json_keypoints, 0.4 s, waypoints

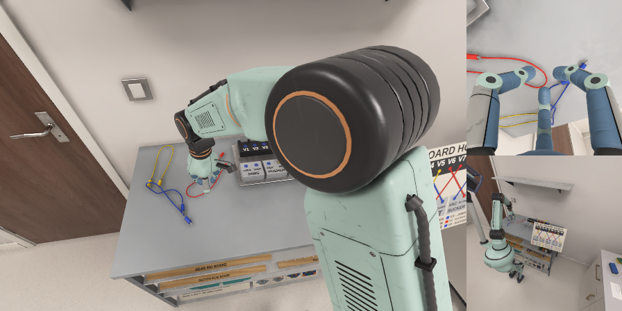R 435 247 982, 1 -1 -100, -55 83 -2, 27, tips 0 -22 147, 18 11 146, -19 11 146. Base. Camera 52 202 1523, 67 -7 -74, -10 -99 0
{"arm": {"points": [433.2, 248.7, 1101.6, 447.7, 227.8, 982.0, 421.6, 267.0, 981.3], "thumb": [0.0, -21.8, 146.5], "index": [18.3, 11.1, 146.1], "middle": [-18.5, 10.9, 146.2]}, "base": [0.0, 0.0, 0.000]}

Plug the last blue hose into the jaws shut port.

{"arm": {"points": [365.5, 330.4, 1026.6, 381.9, 312.4, 906.7, 351.8, 349.4, 906.5], "thumb": [0.0, -22.0, 146.4], "index": [18.6, 11.4, 146.2], "middle": [-19.0, 11.1, 146.2]}}
